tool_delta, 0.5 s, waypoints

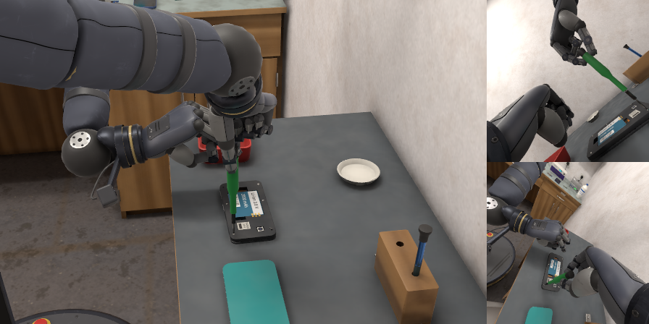R -17 466 705, 2 100 2, 13 -2 99, 1, tips 15 37 124, 15 62 125, 7 45 63, -10 43 56, -22 42 51. L -19 528 823, 85 49 20, -51 86 5, 0, tips 21 -44 81, 17 -48 124, 6 -44 74, -10 -40 66, -23 -38 60. Base. Camera 1489, 0 56 83, 100 1 0

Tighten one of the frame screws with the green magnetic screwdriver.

R502500503501499560499t502518493i503481493m500500500r500499500l501499501 L500500501t500500500i500500501m500500501r500500500l500500500 B500500500
